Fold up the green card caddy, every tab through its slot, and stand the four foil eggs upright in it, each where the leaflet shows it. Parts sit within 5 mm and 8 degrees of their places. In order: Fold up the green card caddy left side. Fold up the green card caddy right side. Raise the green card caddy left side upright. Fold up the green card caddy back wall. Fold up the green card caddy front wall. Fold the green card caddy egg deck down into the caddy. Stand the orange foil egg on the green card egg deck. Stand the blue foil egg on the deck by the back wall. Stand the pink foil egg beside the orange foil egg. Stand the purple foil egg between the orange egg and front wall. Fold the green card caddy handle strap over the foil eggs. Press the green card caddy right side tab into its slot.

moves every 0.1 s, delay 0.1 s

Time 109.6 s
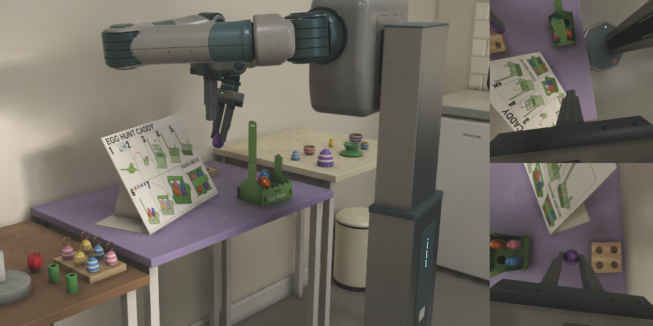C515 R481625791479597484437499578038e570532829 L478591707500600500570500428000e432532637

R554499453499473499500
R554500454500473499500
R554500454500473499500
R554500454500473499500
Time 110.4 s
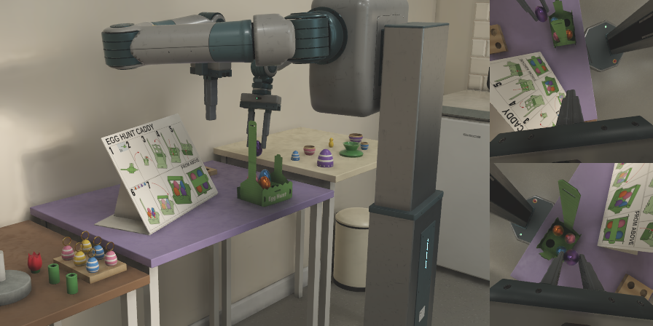C515 R514626763491597476405499531038e580532832 L478590707500600500570500428000e431532637

R544519463500484499500e496518498
R534523471e494519497
R523521480
R513515488
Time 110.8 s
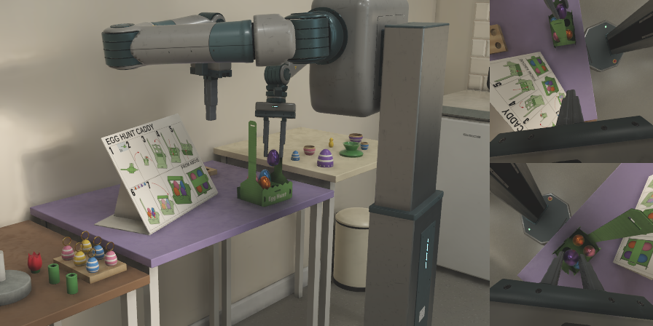C515 R527631752496597475401500514038e579537832 L478590707500600500570500428000e431532637

hold
R503503497
hold
hold
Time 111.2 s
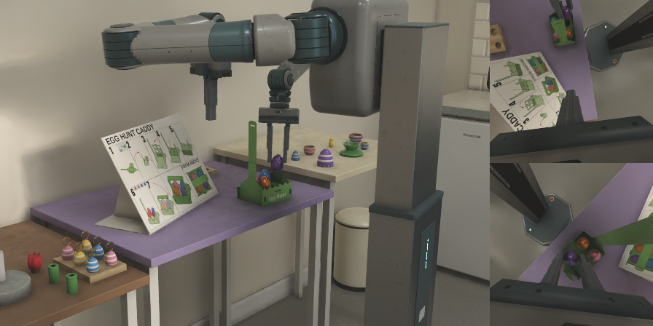C515 R529634750497597474401500514038e579540831 L478590707500600500570500428000e431532637

hold
hold
hold
R500500499
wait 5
R501508499
R501517499
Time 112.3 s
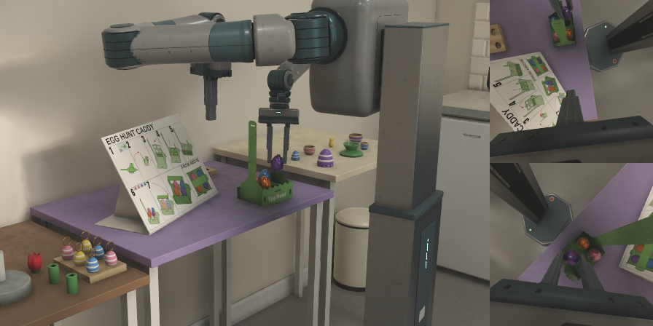C515 R529635750497597474401500514038e579540831 L478590707500600500570500428000e431532637

R501526499
R501531499
R501530500
R501527500
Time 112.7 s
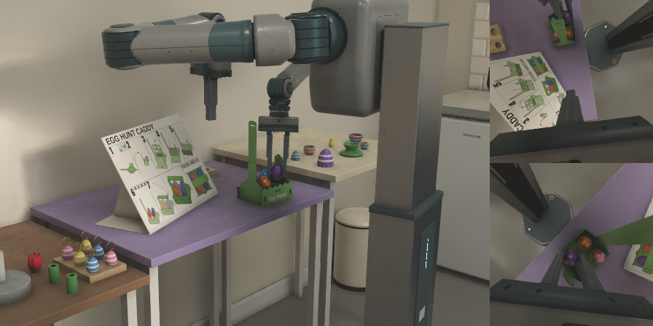C515 R529643750497597474401500514038e578544830 L478590707500600500570500428000e431532637

R500520500
R500513499
hold
R501503499500500500508
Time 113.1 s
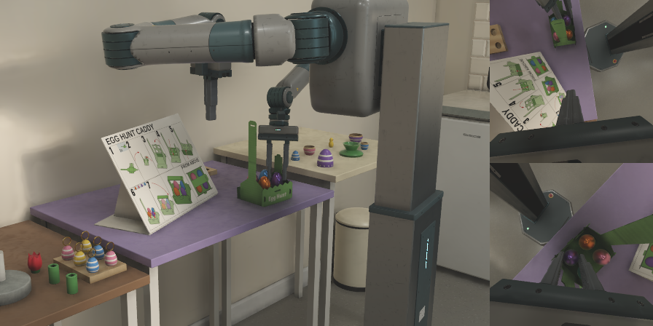C515 R529649750497597474401500514038e578549829 L478590707500600500570500428000e431532637

hold
hold
hold
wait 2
R500490499e498491502
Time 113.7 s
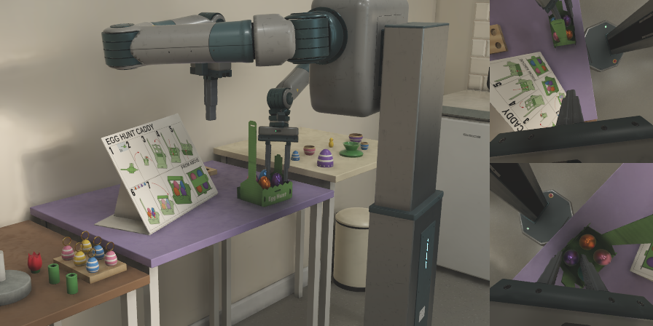C515 R529650750497597474401500514046e578550829 L478590707500600500570500428000e431532637

R500478499e498484503 L502500500
R500460499e500472506 L506502505
R501446499 L513506512
R502440501 L525512525
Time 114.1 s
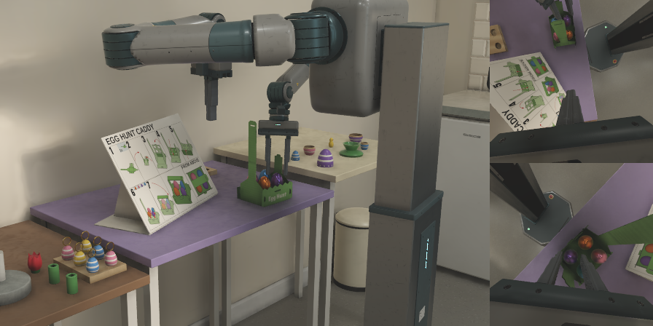C515 R529643750497597474401500514046e578546830 L479591708500600500570500428000e432532637

R504442503499500501500 L535517536
R506454506496505502500 L543521544
R508468510492511504500 L546523548
R510483513488516505500 L547523548
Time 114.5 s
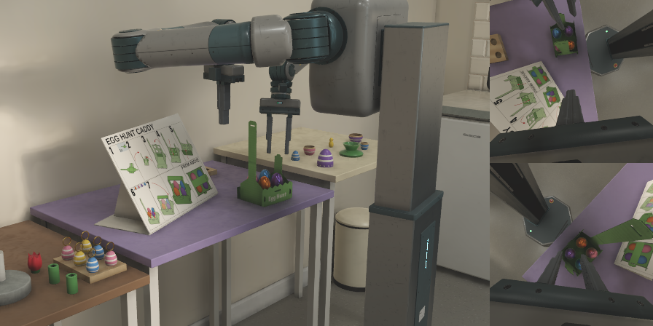C515 R530626752494596473401499516046e583535832 L489596719500600500570500429000e434535652

R511494515486518507500 L546521545
R512501517485519507500 L541517539
R512504518485519507500 L534513533
R511504519486519507500 L529511527500500500500
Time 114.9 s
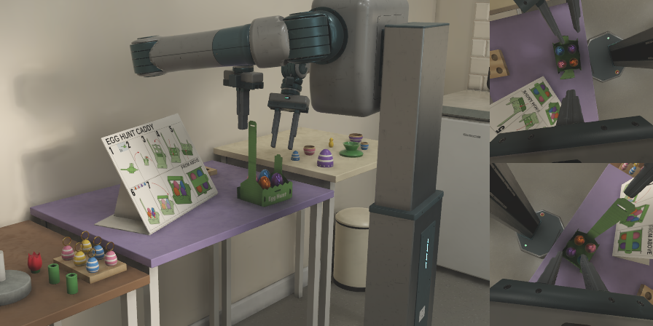C515 R533624757482590461406496535046e604536835 L502603733500600499570500429000e442541672

R511503519486520507500 L525511523500500501500
R511503519486520507500 L522514520499500502500
R511504520486520508500 L520517518499500502500
R509505518486519508500 L516522514498500502500
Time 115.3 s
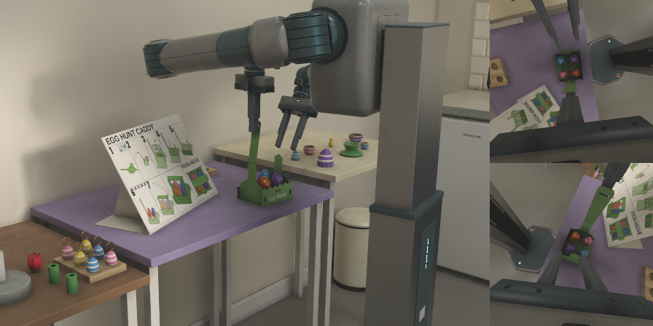C515 R536625763466582453416497554046e626537832 L510607741499600498570500429000e448544683

R507506516487519507460 L512527510498500502500
R503509510490515506460 L507531505
R499513504494510504460 L503532502499500502500
R494517496497505502484e488506503 L498532497499500502500
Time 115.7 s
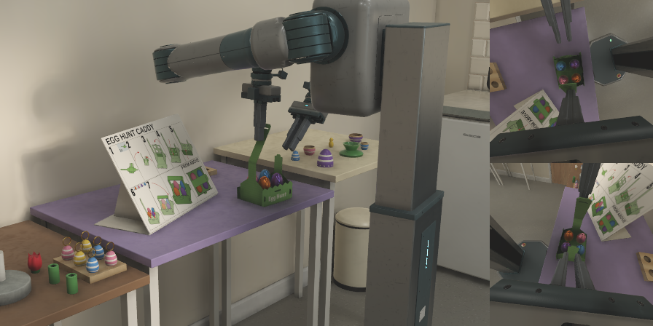C515 R539627768452572450428499569003e639537828 L514616744497600496570499429000e453548689

R490519490 L495531494499500502500
R488520487 L493527492498500503500
R487520486 L493522491
R490517488 L494517492
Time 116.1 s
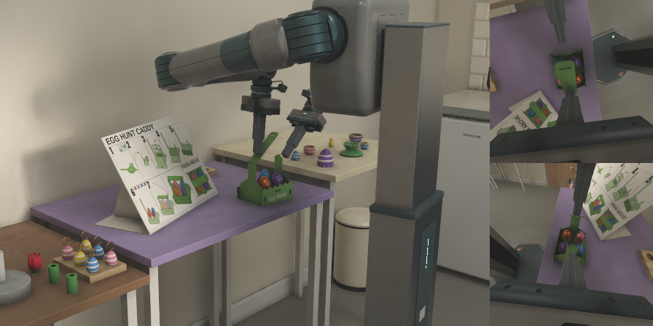C515 R536634766450571450430500571000e635539829 L512625743494600494570500429000e455553689

R492513490 L495513493499500501500
L496510494
R498503495 L497508496
L498505497
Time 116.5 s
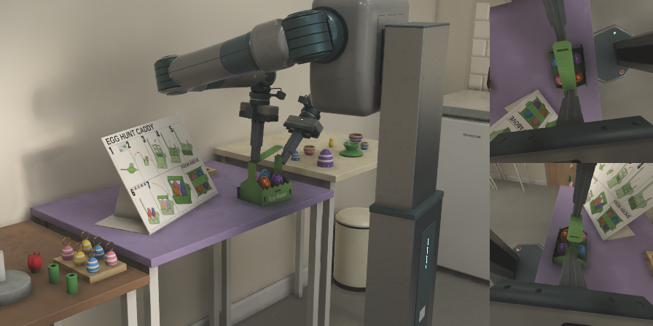C515 R533638763449571450430500571000e629543830 L511630741493599493570500429000e455555688

L500503498
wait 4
R499499498
hold
hold
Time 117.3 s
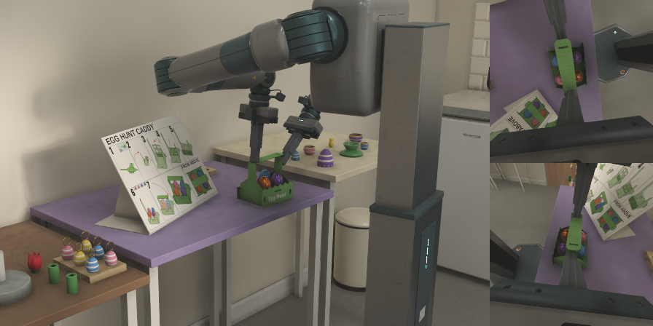C515 R533638763449571450430500571000e629543830 L510631741493599493570500429000e454556687

R500499498
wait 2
R500499497
hold
R499499496
hold
R499499496
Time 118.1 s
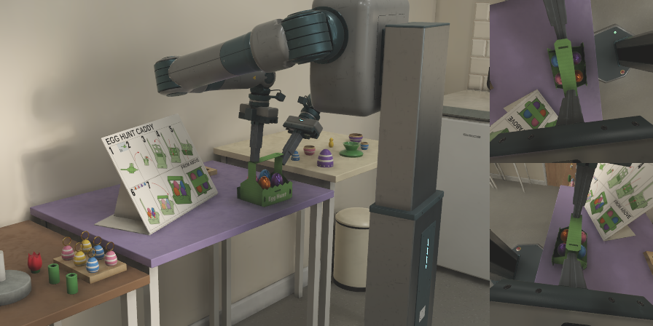C515 R533638763449571450430500571000e629544830 L510631741493599493570500429000e455556687

R499499497
R498499497
R498499497
R498499496
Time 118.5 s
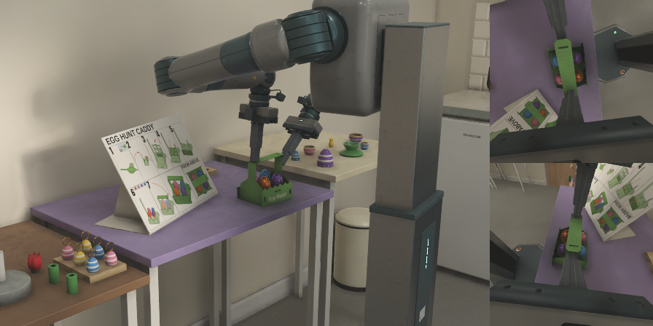C515 R532638763449571450430500571000e628544830 L510631741493599493570500429000e455556687

R498499496
R498499496
hold
hold
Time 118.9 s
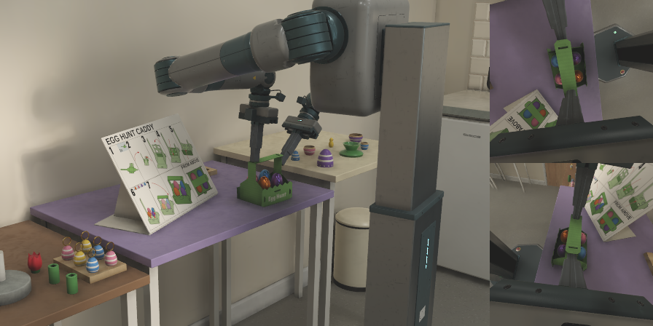C515 R532638762449571450430500571000e628544831 L510631741493599493570500429000e455556687

hold
R505497502 L500490499
R512494509500500500540 L499479497500500500540
R522485519500500500540 L495462492501500500540
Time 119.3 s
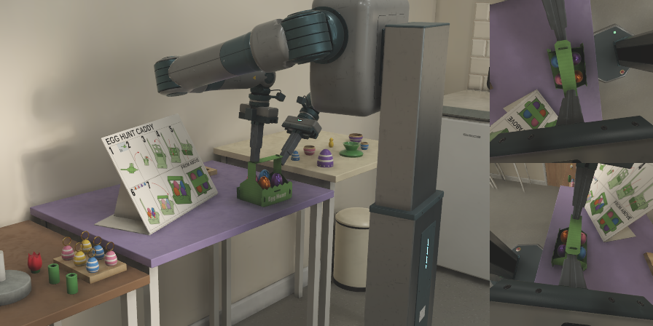C515 R532638763450571450430500571000e628544831 L511630741493599493570500428000e455556687

R530476528500500500535 L491451484501500499540
R535466532 L484445473503500498517
R536458532 L478446464503500497500
R535453531 L472448456504500496500
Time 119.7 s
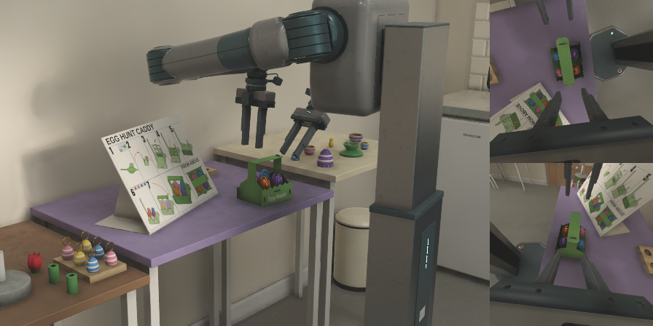C515 R541631772450571451430500572050e640537828 L507615737494600495570500428050e450548684

R533452529 L470452454504500495500
R527459524 L474460459503500496500
R520469517 L481470469502500497500
R512482510 L489482480501500498500
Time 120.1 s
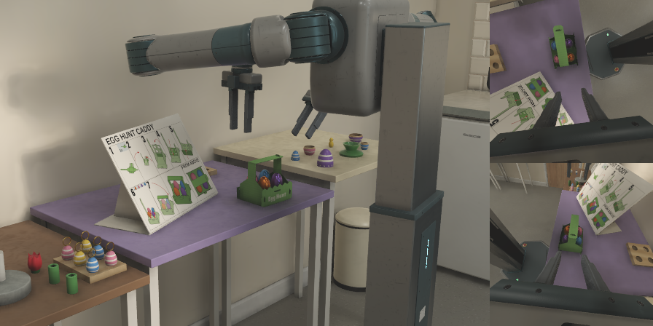C515 R551617781449571451430500572050e659530820 L499601723499600500570501428050e439540667

R506491505
hold
L499498498
hold
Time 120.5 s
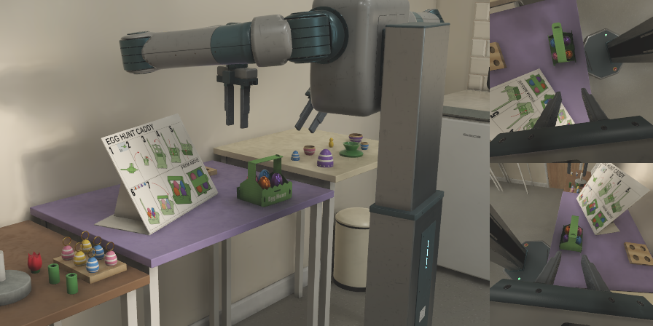C515 R553614783450571450430500571050e663528817 L497598720500600500570500428050e437538660

hold
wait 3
L499500498
hold
hold
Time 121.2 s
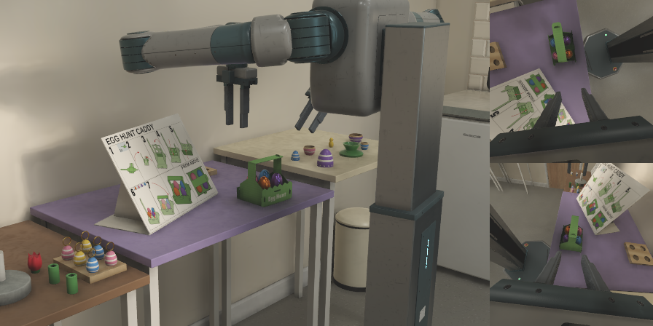C515 R553614783450571450430500571050e663528817 L496598720500600500570500428050e437537660

hold
hold
hold
R501499499 L501499499
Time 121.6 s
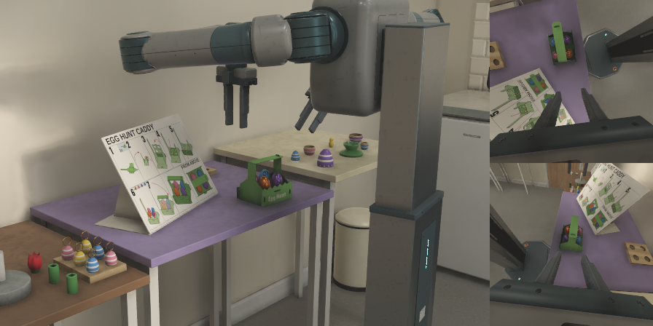C515 R553614783450571450430500571050e663528817 L496598720500600500570500428050e437537660

hold
hold
hold
hold
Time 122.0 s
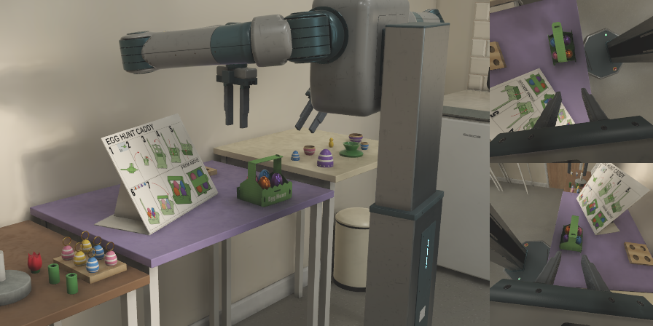C515 R553614783450571450430500571050e663528817 L496598720500600500570500429050e437537660

done
